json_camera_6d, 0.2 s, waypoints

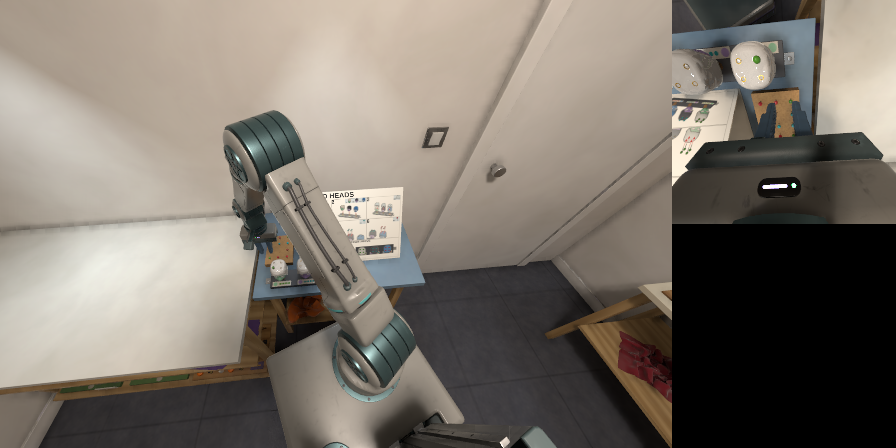R -255 95 820, 0 66 75, -100 7 -6, 22. Camera 816, 0 -66 -75
{"arm": {"position": [-0.255, 0.095, 0.820], "rotation": [0.097, 0.745, -0.660, -0.995, 0.074, -0.062], "gripper": 0.022}}

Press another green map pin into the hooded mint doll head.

{"arm": {"position": [-0.268, 0.100, 0.862], "rotation": [0.097, 0.748, -0.657, -0.995, 0.072, -0.065], "gripper": 0.022}}
